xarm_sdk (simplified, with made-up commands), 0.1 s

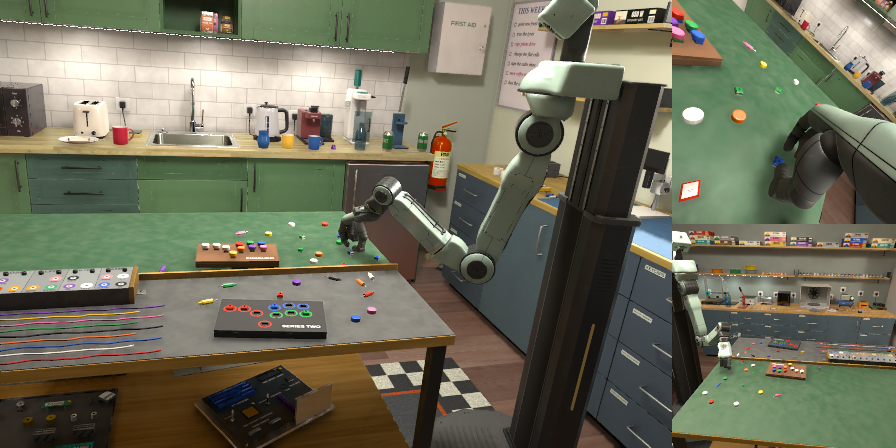R 536 -207 18, 1 0 -100, 55 -83 1, 12, tips 23 34 129, 24 78 131, 8 52 90, -13 48 80. Base. Camera 613 1391 630, -1 -95 -31, -100 -1 7
arm.set_servo_cartesian([535.9, -207.4, 18.2, 179.7, -0.2, 33.6])
arm.set_gripper_position(90)
arm.move_thumb(22.7, 33.9, 128.8)
arm.move_index(23.7, 77.9, 130.5)
arm.move_middle(8.1, 52.5, 89.5)
arm.move_ring(-13.3, 48.3, 79.6)
base.move(0.0, 0.0, 0.0)

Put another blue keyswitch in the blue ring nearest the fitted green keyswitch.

arm.set_servo_cartesian([535.7, -207.4, 2.9, 179.8, -0.2, 34.1])
arm.set_gripper_position(75)
arm.move_thumb(22.2, 35.5, 128.8)
arm.move_index(23.7, 74.4, 130.5)
arm.move_middle(7.4, 52.2, 89.4)
arm.move_ring(-13.3, 48.3, 79.8)
